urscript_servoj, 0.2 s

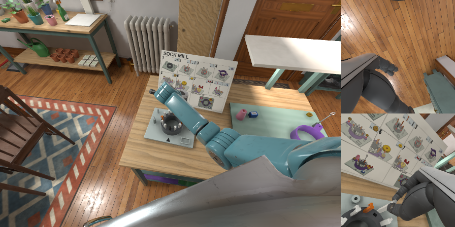R joints 29 1 -22 72 -28 -92 81, 522 -241 917, 2 -4 -100, 44 -90 4, 1, tips 17 35 124, 16 57 125, 6 45 63. L joints -45 15 -1 66 2 -56 -1, -258 381 718, -95 20 -25, -27 -9 96, 96, tips 15 12 123, 21 -106 124, 4 -106 125. Torso joints 458. Base. Head -21 54. Camera 96 -26 1505, 55 -21 -81, -36 -93 0
servoj([0.5116, 0.0246, -0.3761, 1.2546, -0.4948, -1.5985, 1.4149]) # right
rq_move(252) # right
set_thumb([0.017, 0.035, 0.124]) # right
set_index([0.016, 0.057, 0.125]) # right
set_middle([0.006, 0.045, 0.063]) # right
servoj([-0.7882, 0.2540, -0.0189, 1.1451, 0.0341, -0.9790, -0.0091]) # left
rq_move(0) # left
set_thumb([0.015, 0.012, 0.123]) # left
set_index([0.021, -0.106, 0.124]) # left
set_middle([0.004, -0.106, 0.125]) # left
set_torso([0.458])
set_base([0.000, 0.000, 0.0000])
set_head([-0.3641, 0.9422])

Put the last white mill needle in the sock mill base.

servoj([0.5024, 0.0270, -0.3756, 1.2504, -0.4941, -1.5819, 1.4209]) # right
rq_move(255) # right
set_thumb([0.018, 0.047, 0.120]) # right
set_index([0.018, 0.045, 0.121]) # right
